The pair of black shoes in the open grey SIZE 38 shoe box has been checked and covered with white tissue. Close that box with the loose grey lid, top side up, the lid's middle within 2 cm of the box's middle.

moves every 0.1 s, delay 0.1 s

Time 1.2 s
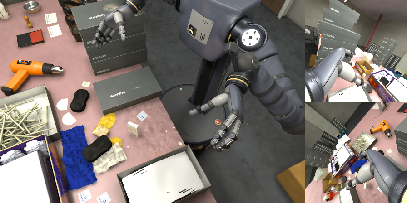C555 R463626400491532406409536521096t515488623i521606624m504606625r487607622l472604602e445616502 L533624317420542458468530590096t515512623i521394624m504394625r487393622l472396602e623665344

hold
R500497500 L500498500
R500491500e500491500 L500491500e500491500
R500483500e500483500 L500483500e501483500
R501477501e500478500 L501476501e499478499
R501474501e501478500 L500474501e496478498
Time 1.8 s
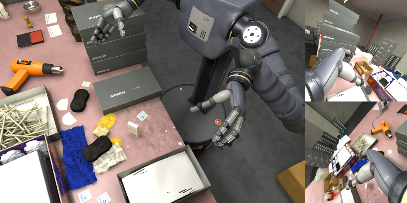C555 R463619400491532406409536521096t515488623i521606624m504606625r487607622l472604602e446610502 L533618317420542458468530590096t515512623i521394624m504394625r487393622l472396602e622658343

R500477500e500479500 L500477500e497479499
R499480500e500480500 L500480500e500480500
R500481500e500480500 L500480500e501480500
R500481500e500480500 L500481500e501480500
R500481500e500481500 L500481500e501481501
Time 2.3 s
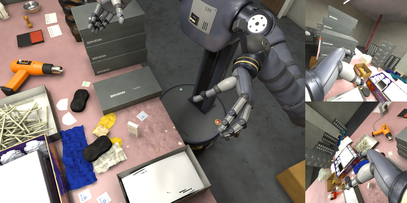C555 R463607400491532406409536521096t515488623i521606624m504606625r487607622l472604602e446599502 L533605317420542458468530590096t515512623i521394624m504394625r487393622l472396602e621647343

R500484500e499482500 L500485500e503482502
R500492500e499488500 L500492500e504488502
Le503495502
L500500500
hold
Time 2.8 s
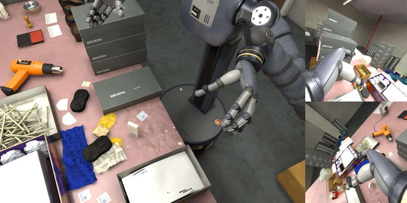C555 R463604400491532406409537521096t515488623i521606624m504606625r487607622l472604602e445594502 L533602317420542458468530590096t515512623i521394624m504394625r487393622l472396602e623642344

hold
R495525502508495501500 L483515513504509502500t500499500i500501500m500502500r500502500l500501501
R490551502516490501500 L465532525508519504500t500490501i500510501m500510500r500510500l500507504
R486564502520487501500 L457540531510523505500t500489501m500512500r500512500l500508504
R485564502522486502500 L459540531511523505500t500492501m500505500r500505500l501508504e497529512
R486563502523486502500 L463541533513523506500t500496500i500504500m500505500r500504500l500503501e498528514
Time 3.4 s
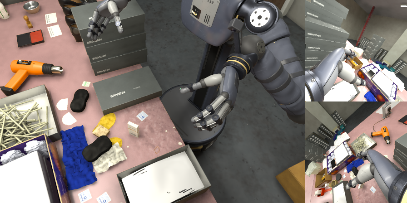C555 R459626401503553415406530515096t515488623i521606624m504606625r487607622l472604602e443603507 L518615328410541485492518598084t515502624i521404625m504404625r488403622l472403606e620654348

R488561501523486502500 L467542535514522506500t500490501i500506501l500502501e498530516
R488561501524485502500 L471543537517521507500t500498500i500502500m500503500r500503500e500531520
R487561501525484502500 L475545540519520507500e503530523
R487560500526484502500 L482545541522519507500
R488557500526484502500 L488545542524517507500
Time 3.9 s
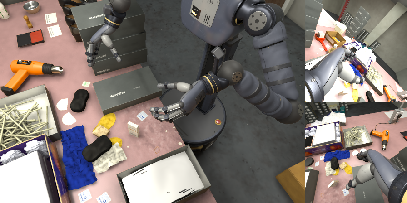C555 R453660403520584450403523500096t515488623i521606624m504606625r487607622l472604602e442610502 L502638350409526532530489595077t515498625i521407625m504407625r488406622l472406607e621670359

R489553499525484502500 L494544540525514507500t500501500
R490550499525484502500 L499543539527512507500
R490548499526484503500 L504543538528509506500
R491545499525484503500 L508544536528507505500
R493536499521487502500 L512545534529505504500e527501522
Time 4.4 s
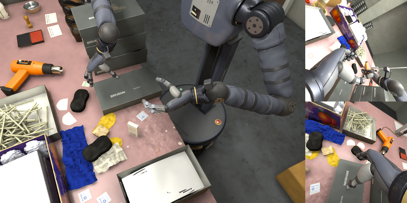C555 R447689404524597501405524482096t515488623i521606624m504606625r487607622l472604602e444616484 L501660372418491556553453570078t515500624i521407625m504407625r488406622l472406607e630680376

R494527499516490502500 L516545532529503502500e528494516
R496517500511493501500 L520544529527501501500e527490511
R498510500507495501500e505501487 L521542527525499500500e524493515
R499506500504497501500 L524544527524498498500e522504538
L529547529525497496500e523512565
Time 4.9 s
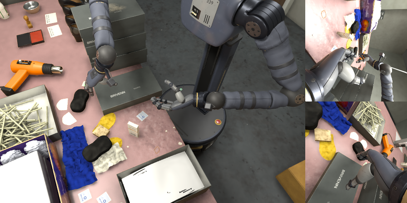C555 R445701405520594528408528473096t515488623i521606624m504606625r487607622l472604602e448619474 L512685389419460544556425535078t515500624i521407625m504407625r488406622l472406607e644679388

L534548532524495495500
L537547533522495494500
R499499501 L538545534520495493500
L538543534518495491500e519483548
L531537534515496492500e514484535
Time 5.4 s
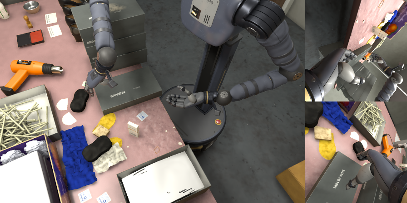C555 R444701405520594528408527473096t515488623i521606624m504606625r487607622l472604602e448619474 L529708404412457520545411509078t515500624i521407625m504407625r488406622l472406607e655677424

L519530533512497494500
L507520528508498496500
L497511521
L494505512501500499500
L496502504
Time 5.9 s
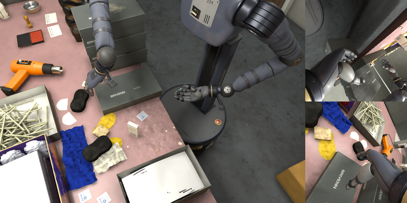C555 R444701405520594528408527473096t515488623i521606624m504606625r487607622l472604602e448619474 L535720419408462510538407496078t515500624i521407625m504407625r488406622l472406607e655675434

hold
hold
hold
R500510501 L498501503
R500521501 L496502506
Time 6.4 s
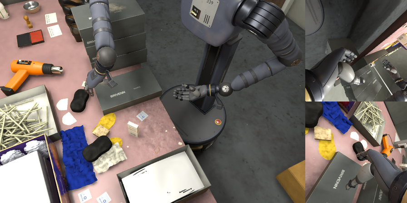C555 R444702405520594528408527473096t515488623i521606624m504606625r487607622l472604602e448620474 L534720419408462510537407496078t515500624i521407625m504407625r488406622l472406607e654675434

R500526502 L493503510
R501525502 L492504512
R503524503 L493504511
R507520504 L495503509
R516512507 L496502506
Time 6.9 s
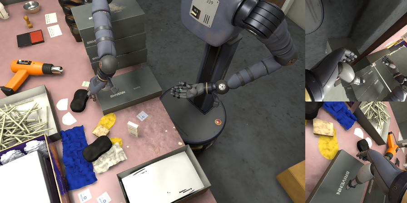C555 R445714406520594528408527473096t515488623i521606624m504606625r487607622l472604602e449627472 L531722424408462510538407496078t515500624i521407625m504407625r488406622l472406607e651677438

R524504510 L497502504
R522500510 L499501502
R516499508
R509500504
R503500501
